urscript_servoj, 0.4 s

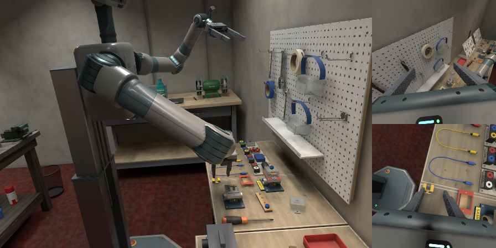R joints 58 21 -99 95 -116 51 -16, 485 49 55, -3 40 -92, 100 8 0, 61. L joints 65 63 -22 112 -84 73 0, 624 314 693, 63 -63 -46, -71 -71 0, 128. Torso joints 862. Base. Camera 364 -1041 700, -3 95 -32, 100 0 -9
servoj([1.0118, 0.3729, -1.7347, 1.6647, -2.0321, 0.8861, -0.2811]) # right
rq_move(133) # right
servoj([1.1391, 1.0930, -0.3851, 1.9528, -1.4590, 1.2823, 0.0043]) # left
rq_move(0) # left
set_torso([0.862])
set_base([0.000, 0.000, 0.0000])

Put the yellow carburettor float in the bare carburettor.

servoj([1.0004, 0.3573, -1.7389, 1.6833, -2.0620, 0.8973, -0.2511]) # right
servoj([1.1398, 1.0921, -0.3859, 1.9528, -1.4600, 1.2826, 0.0049]) # left
set_base([0.000, 0.000, -0.0001])
